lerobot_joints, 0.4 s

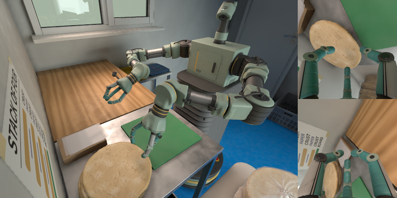R joints 77 40 -82 114 48 -94 -72, 657 -186 136, 88 -4 -47, -47 2 -88, 22, tips 0 -19 146, 16 10 147, -16 10 147. L joints 89 28 -85 82 95 -94 81, 672 151 101, 44 -2 -90, -90 5 -44, 72, tips 0 44 147, 38 -22 147, -38 -22 147. Torso joints 295. Base. Camera 903 467 583, -52 -65 -55, -79 61 3
{"right_j1.pos": 77.3, "right_j2.pos": 40.5, "right_j3.pos": -82.4, "right_j4.pos": 113.7, "right_j5.pos": 48.0, "right_j6.pos": -93.7, "right_j7.pos": -71.8, "right_grip.pos": 15, "right_thumb_x.pos": 0.0, "right_thumb_y.pos": -19.1, "right_thumb_z.pos": 146.5, "right_index_x.pos": 16.3, "right_index_y.pos": 9.6, "right_index_z.pos": 146.5, "right_middle_x.pos": -16.3, "right_middle_y.pos": 9.6, "right_middle_z.pos": 146.5, "left_j1.pos": 88.7, "left_j2.pos": 28.1, "left_j3.pos": -84.7, "left_j4.pos": 82.5, "left_j5.pos": 95.5, "left_j6.pos": -93.8, "left_j7.pos": 80.6, "left_grip.pos": 51, "left_thumb_x.pos": 0.0, "left_thumb_y.pos": 43.9, "left_thumb_z.pos": 146.8, "left_index_x.pos": 38.1, "left_index_y.pos": -22.1, "left_index_z.pos": 146.5, "left_middle_x.pos": -38.1, "left_middle_y.pos": -22.1, "left_middle_z.pos": 146.5, "t1.pos": 295.3, "forward.pos": 0.0, "left.pos": 0.0, "turn_left.pos": 0.0}

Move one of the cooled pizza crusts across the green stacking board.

{"right_j1.pos": 77.3, "right_j2.pos": 40.5, "right_j3.pos": -82.4, "right_j4.pos": 113.7, "right_j5.pos": 48.0, "right_j6.pos": -93.8, "right_j7.pos": -71.8, "right_grip.pos": 16, "right_thumb_x.pos": 0.0, "right_thumb_y.pos": -18.6, "right_thumb_z.pos": 146.1, "right_index_x.pos": 16.9, "right_index_y.pos": 9.5, "right_index_z.pos": 146.2, "right_middle_x.pos": -16.9, "right_middle_y.pos": 9.5, "right_middle_z.pos": 146.2, "left_j1.pos": 86.3, "left_j2.pos": 26.7, "left_j3.pos": -84.8, "left_j4.pos": 79.4, "left_j5.pos": 94.4, "left_j6.pos": -92.0, "left_j7.pos": 78.6, "left_grip.pos": 50, "left_thumb_x.pos": 0.0, "left_thumb_y.pos": 43.9, "left_thumb_z.pos": 147.0, "left_index_x.pos": 37.8, "left_index_y.pos": -22.3, "left_index_z.pos": 146.9, "left_middle_x.pos": -37.8, "left_middle_y.pos": -22.3, "left_middle_z.pos": 146.9, "t1.pos": 295.3, "forward.pos": 0.0, "left.pos": 0.1, "turn_left.pos": 0.0}
